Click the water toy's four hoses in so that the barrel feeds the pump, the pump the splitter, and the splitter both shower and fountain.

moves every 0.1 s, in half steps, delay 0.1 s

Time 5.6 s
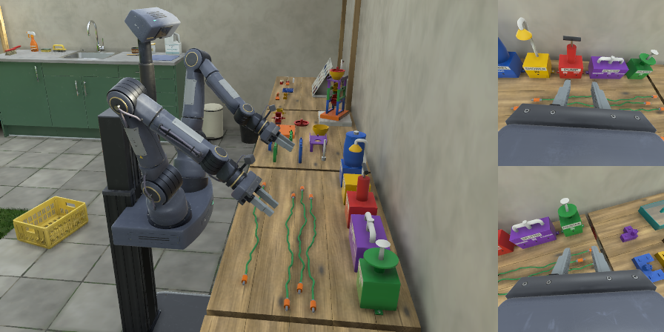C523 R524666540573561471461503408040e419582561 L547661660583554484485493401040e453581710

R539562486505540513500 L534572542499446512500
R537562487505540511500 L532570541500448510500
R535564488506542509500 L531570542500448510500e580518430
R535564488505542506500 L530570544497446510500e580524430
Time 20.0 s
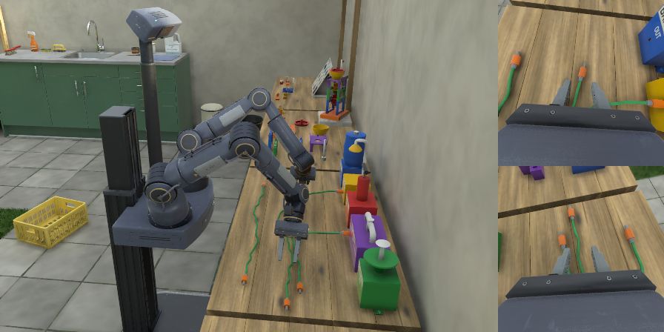C523 R534719556483574434403500524040e498617571 L563720711508574567599500489040e513619699

R541514478500484500500 L507548545500522500500
R544534463500482500500 L508554547500526500500
R536548450500484497500 L505544541500524500500
R520550448500490497500 L503532530500514500500
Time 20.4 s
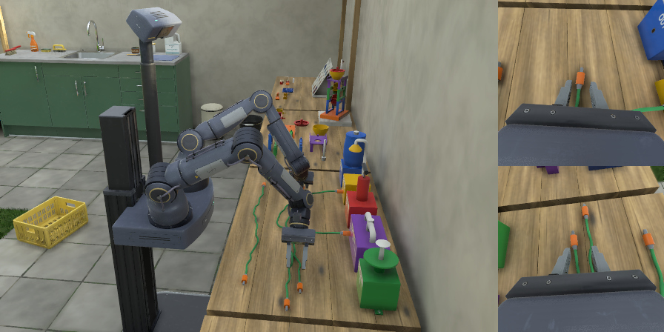C523 R543726549491573433401500513034e501623569 L565731720519574565596500472034e514623703

R506538460 L502520518
R500528473 L500510510
R497518483
hold
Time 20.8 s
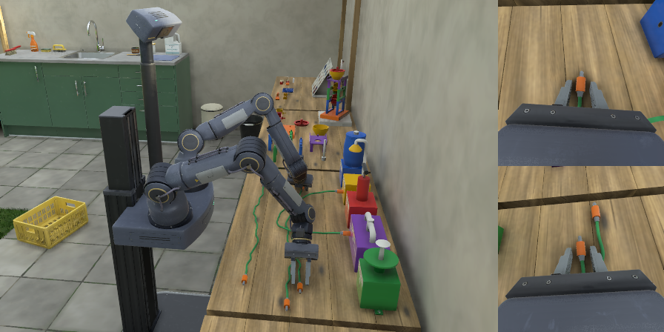C523 R544733542493573433401500511034e503628566 L566734723520574565595500470034e515625704

R498500496
hold
R500498500500500500466 L498498499500500500466
R499498502
hold
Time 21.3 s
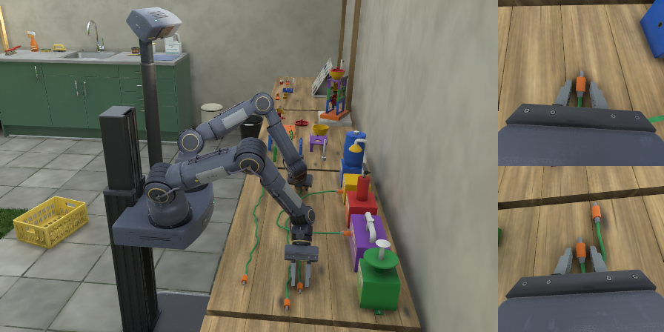C523 R544733542493574433401500511034e503628566 L566733723520574565595500470034e515625704

hold
hold
hold
hold
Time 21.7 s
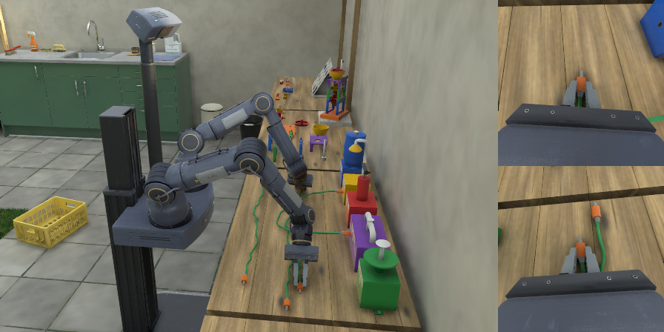C523 R544733542493574433401500511016e503628566 L566733723520574565595500470016e515625704

hold
R503480507 L500480490
R507462515500498500500 L502462480500502500500
R513452527500488500500 L506450460501510498500
R519452536500476500500 L508448444501522498500
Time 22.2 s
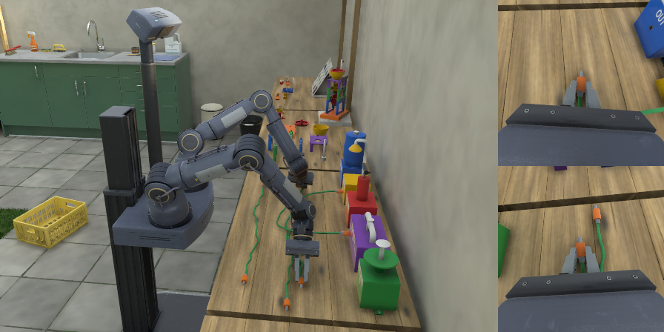C523 R546727545495573432400500507016e501624567 L567727718522574564595500467016e513620703

R526456543500464500500 L513456428500534500500
R531464549500454500500 L516466423500542500500
R534476556500448500500 L518478417501544498500
R536484560500448500500 L517484414501546498500
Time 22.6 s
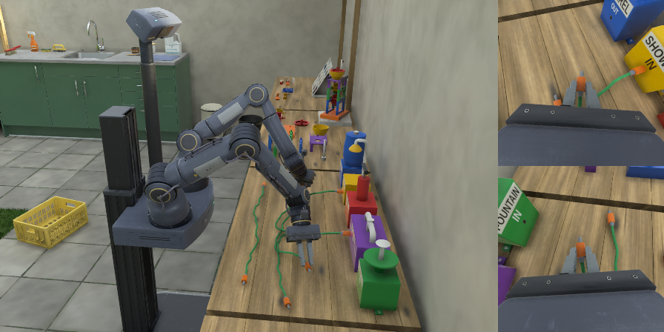C523 R552719556517573434403500475016e498616571 L570719702540573556581500442016e509614698

R537492561500448500500 L516490413498548499500
R536494563501448498500 L516494413498546499500
R533500563503448500500 L516498413500546500500
R535504565502448501500 L515500410500546500500
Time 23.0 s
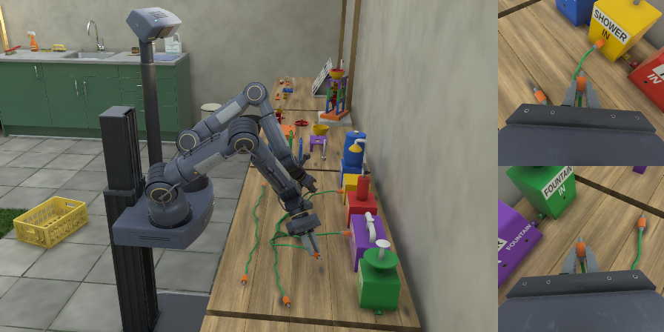C523 R561719569540574446420500440016e497613574 L574718683557573539556500417016e509612694

R535510565500448500500 L515504410498546499500
R531514564501448498500 L514508412500546497500
R532518562501448498500 L511514412500546497500
R534518559500450500500 L512518415498546499500
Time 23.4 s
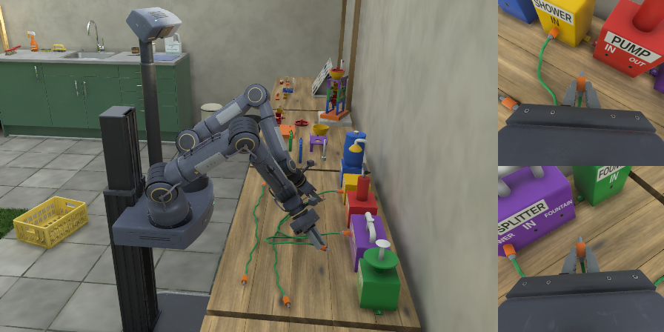C523 R568722583558574466449500414016e498615575 L577720664567572517524500403016e510614690

R540518554500448500500 L521522419500546500500
R547514544501450498500 L531520429501542498500
R543510529501462498500 L534514446498534499500
R535504513501474498500 L535506468498524499500
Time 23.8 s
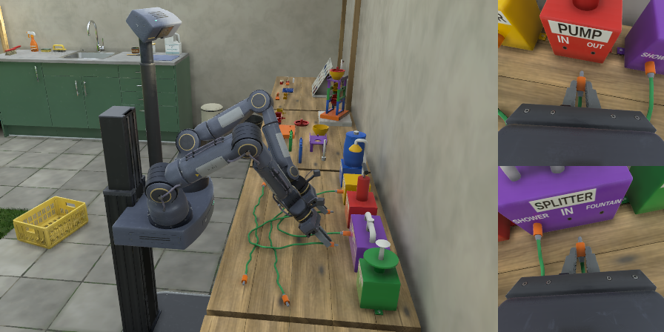C523 R578725593567574488482500402016e500619573 L584725648570572495493500400016e514620688

R524500505500486500500 L528500485498512499500
R514496501 L516498494
R506496499 L507498500500500500500
R501498498
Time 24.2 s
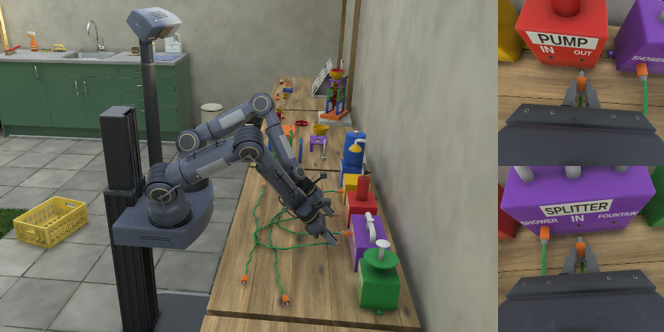C523 R582726593567574492489500401016e501620573 L588725646569572491488500401016e515622688

hold
hold
R510498500 L512498501500500503500
R521498498 L526500499502498504500
R523498499 L527500497
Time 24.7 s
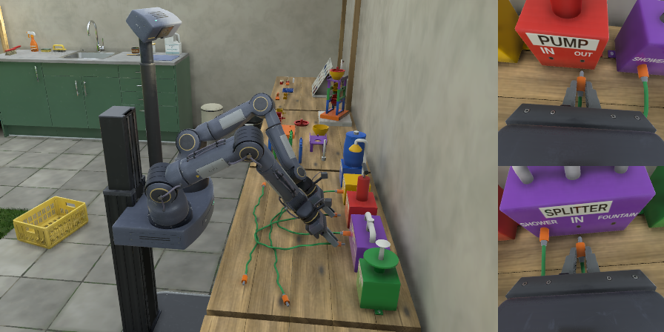C523 R584725593567574492488500401016e502621574 L590725646568572492488500401016e515622685

R518498498 L521498495
R517498497 L517496497
R517498497 L516496499
R517498497 L516498499
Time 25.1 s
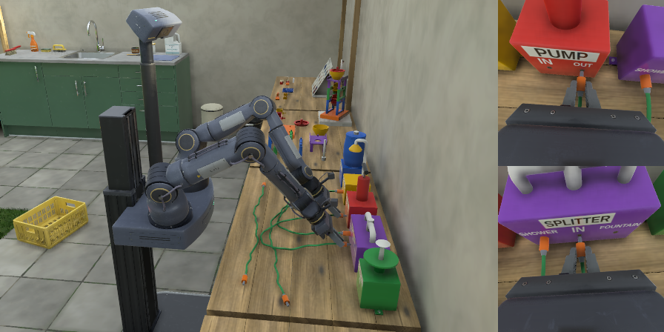C523 R589726593567574492488500401016e503623576 L595725645568573492489500401016e516623682

R520498497500502497500 L520496500500500497500
R525496493499502494500 L527496500501500496500
R531496491 L534494500500500493500
R534494490499502492500 L536494501500498493500
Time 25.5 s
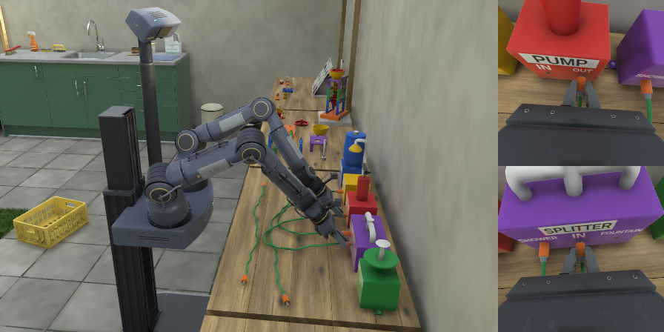C523 R591726592567574492488500401016e504625577 L598726645568573492488500401016e516625681

R541494488 L545492503500498490500
R544494487497502490500 L540492502
R539492486 L542492503
L542492503501498488500
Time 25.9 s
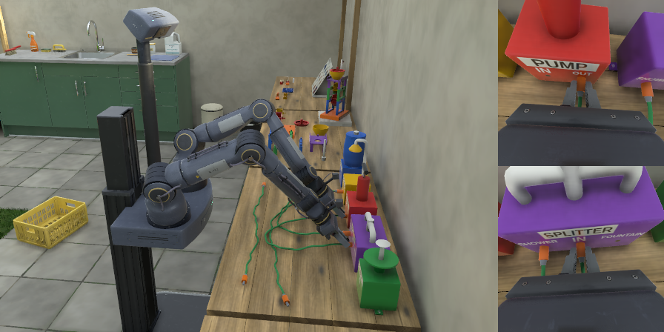C523 R592726592568573492488500401016e504626578 L599726645568573492488500401016e517626680

R537492487
R524494490499502494500 L528494503500498493500
R509496494500500497500 L513496502500500497500
R501498498500500500500 L504498501500500500500
